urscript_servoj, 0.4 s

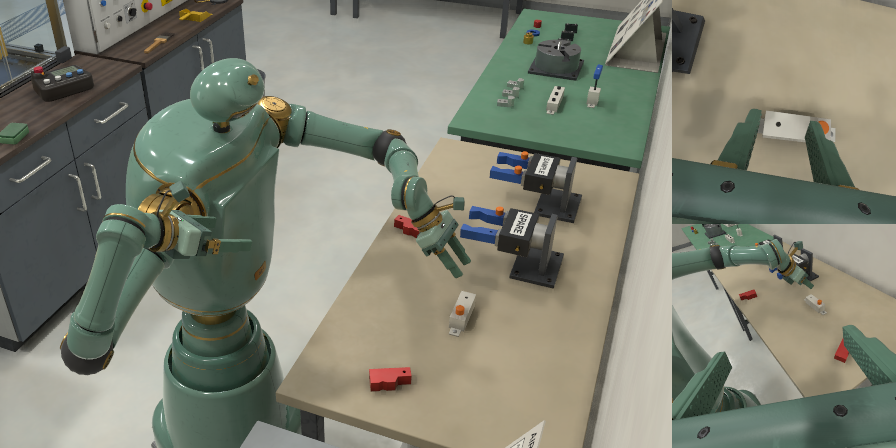R joints 7 68 69 126 -80 112 -52, 283 -330 395, 45 78 -43, 88 -45 10, 110. L joints 83 25 -74 96 69 -96 -88, 636 85 120, 65 -6 -76, -8 -100 1, 45. Torso joints 284. Base. Camera 938 -1336 1240, -32 75 -57, 92 39 -1
servoj([0.1272, 1.1805, 1.1956, 2.2060, -1.3930, 1.9573, -0.9085]) # right
rq_move(0) # right
servoj([1.4456, 0.4366, -1.2859, 1.6687, 1.2105, -1.6841, -1.5418]) # left
rq_move(152) # left
set_torso([0.284])
set_base([0.000, 0.000, 0.0000])

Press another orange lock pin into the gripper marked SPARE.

servoj([0.1280, 1.1806, 1.1948, 2.2072, -1.3915, 1.9552, -0.9066]) # right
servoj([1.4018, 0.2631, -1.3398, 1.5103, 1.0903, -1.6079, -1.5346]) # left
rq_move(142) # left
set_base([0.000, 0.000, 0.0003])
